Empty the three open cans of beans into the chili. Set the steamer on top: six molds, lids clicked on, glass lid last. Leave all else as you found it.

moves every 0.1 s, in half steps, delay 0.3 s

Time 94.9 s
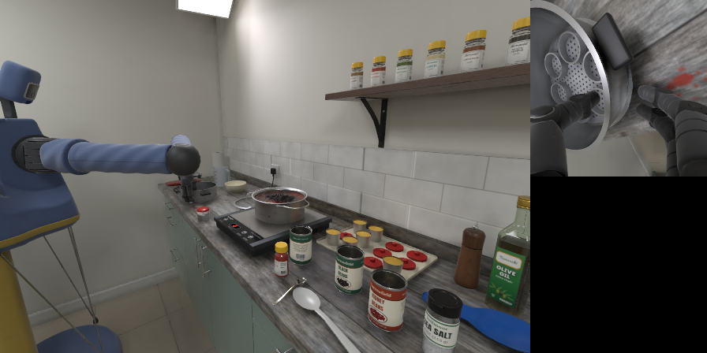C512 R387605599503591542495542409053t500462676i515537678m485538678e422529463

Rt500505500i500495500m500495500
Rt500505500i500495500m500495500
Rt500505500i500495500m500495500
Rt500505500i500495500m500495500
Rt500505500i500495500m500495500
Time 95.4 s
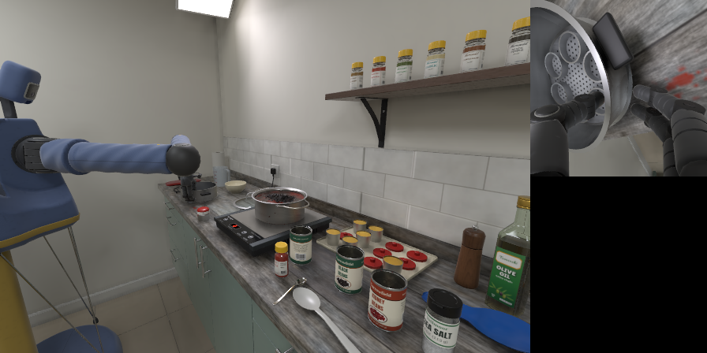C512 R387604599502591542495542409038t500468677i515530678m485530678e422529463

Rt500505500i500495500m500495500
Rt500505500i500495500m500495500
Rt500505500i500495500m500494500
Rt500505500i500495500m500494500
Rt500505500i500495500m500494500
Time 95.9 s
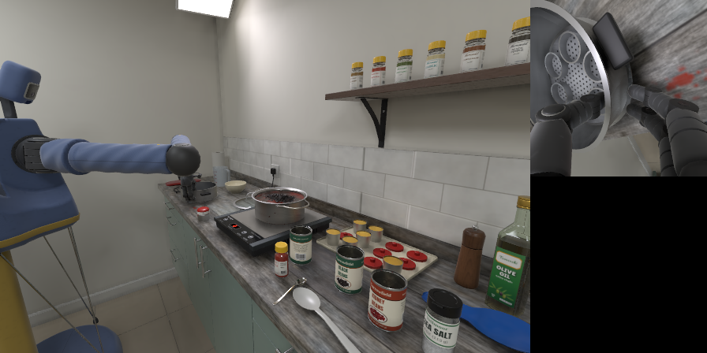C512 R387604599502591542495542409023t500476676i515522678m485522678e422529463

Rt500505500i500495500m500494500
Rt500505500i500495500m500494500
Rt500505500i500495500m500494500
Rt500505500i500495500m500494500
Rt500505500i500495500m500499500
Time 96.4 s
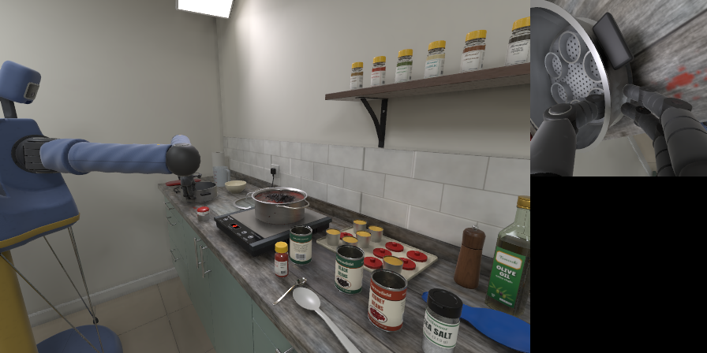C512 R387604599502591542495542409008t500484676i515515678m485513678e422529463

Rt500506497i500495498m500494497
Rt500520489i500485492m500483491
Rt500532480i500475486m500473485
R496488498t500535478i500473485m500471484e499492488
R496474498t500534478m500471484e497480488
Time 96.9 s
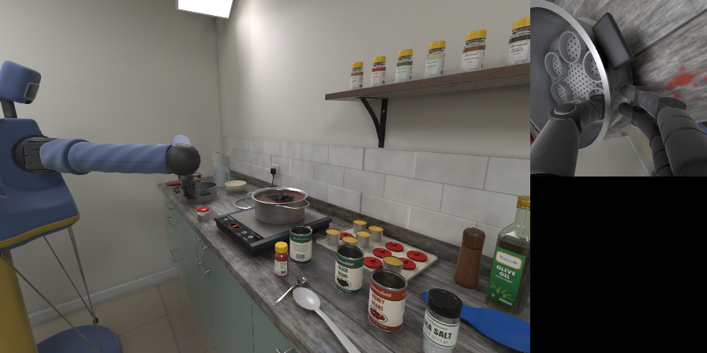C512 R387604599502591542495542409000t500488677i515510678m485510678e422529463

R496456500i500473485e497464486
R496442500e497452484
R496432498506500500500e496448478
R498446498e496458478
Re497482480
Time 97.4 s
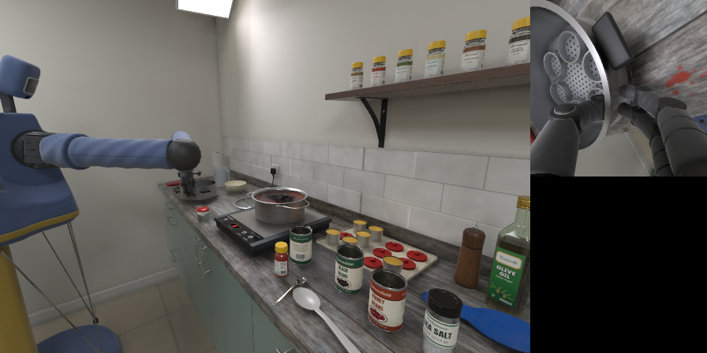C512 R387599599502591540495540409000t500489676i515509677m485509678e422525464

R498492498506500500500
hold
hold
R496492500506500500500
hold
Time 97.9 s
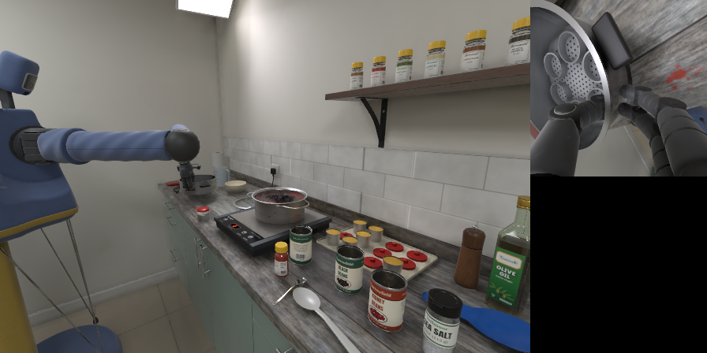C512 R387592599502591541495541409000t500490676i515509677m485509678e422516464

R496494498
R496494498506500500500
hold
hold
hold
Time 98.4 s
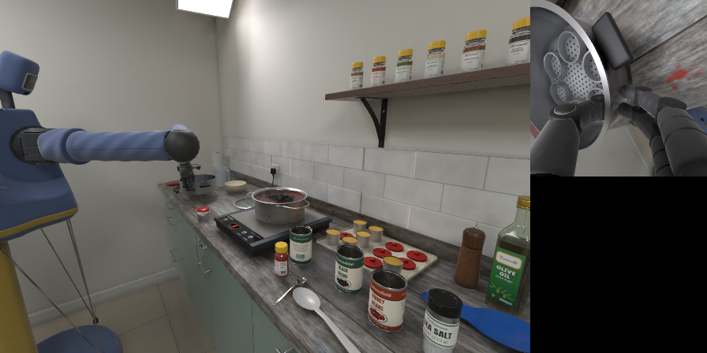C512 R387592599502591542494542409000t500490676i515509677m485509678e422516463

hold
hold
hold
hold
hold
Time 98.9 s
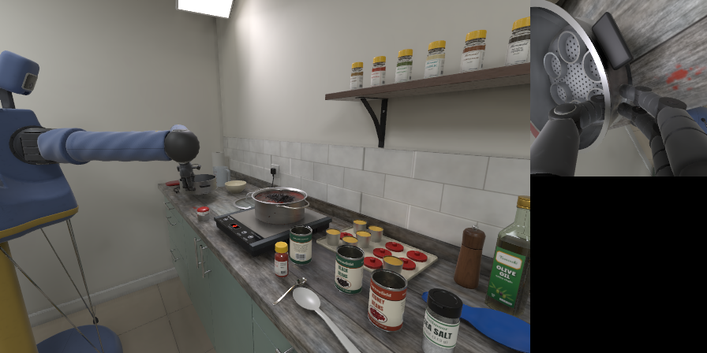C512 R387592599502591542494542409000t500490676i515509677m485509678e422516463

hold
hold
hold
hold
hold
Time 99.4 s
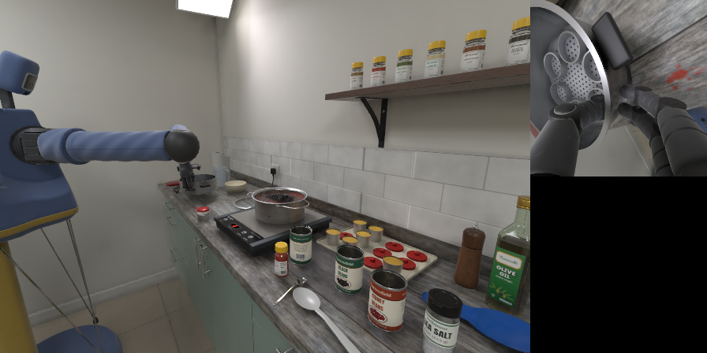C512 R387592599502591542494542409000t500490676i515509677m485509678e422516463

hold
R503490490
R511484479
R522476464
R533470450
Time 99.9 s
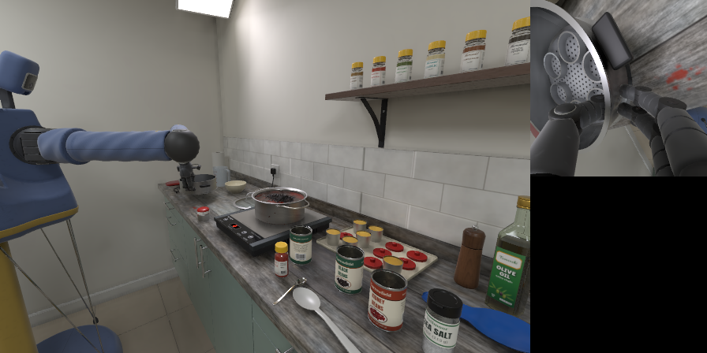C512 R387592599502591542495542409000t500490676i515509677m485509678e422516463

R544464435
R551460424
R556456418
R558456418
R558454418
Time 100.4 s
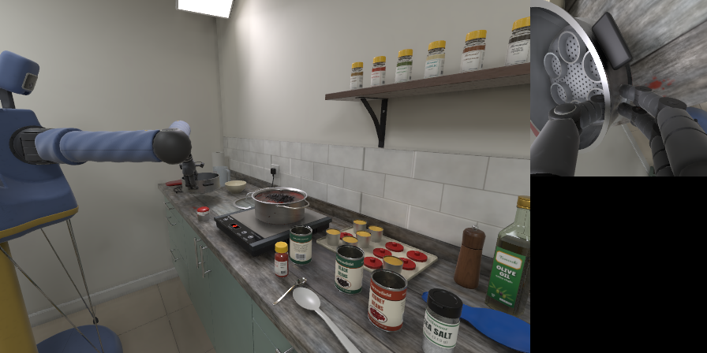C512 R396586586502591542495542410000t500490676i515509677m485509678e419515449

R558454418
R558454420
R559454422
R561452422e464506438
R563450421
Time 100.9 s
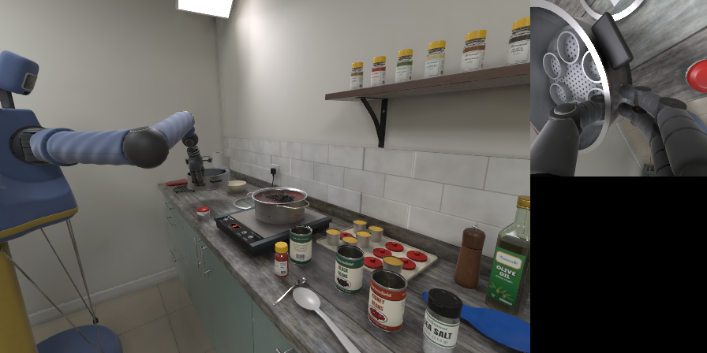C512 R412576564502591542495542410000t500490676i515509677m485509678e409514424

R572448415
R583446400
R566450419
R544464447
R535470461
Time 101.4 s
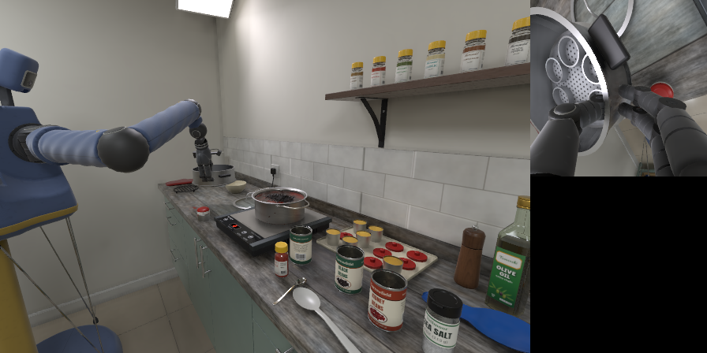C512 R429565545502591542494542409000t500489676i515508677m485509678e401514410

R545470457
R558474440
R569480423
R577486420e474446470
R579492424e477448482
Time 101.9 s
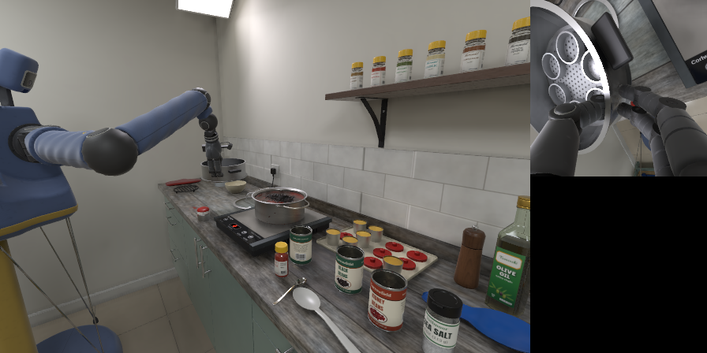C512 R443557531502590543495543410000t500489676i515508677m485508678e396514403

R581494430e483464489
R579498432e490482497
R587492428e494474500
R591490423e498464504
R583494426e503468508
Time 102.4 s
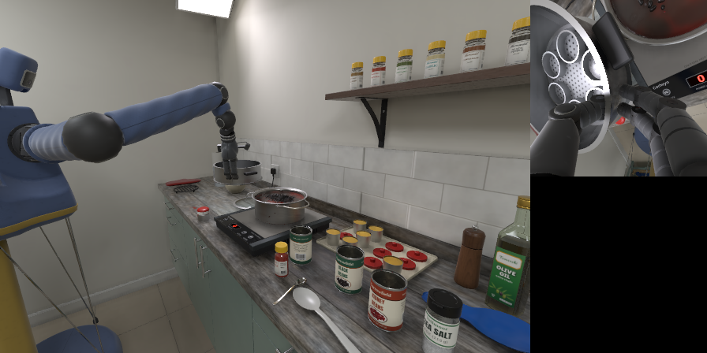C512 R463557511501591542494542409000t500489676i515508677m485508678e392505398

R574496435e507470514
R566496443e511472519
R561496450e514476521
R551496456e514478521
R545496461e514482521
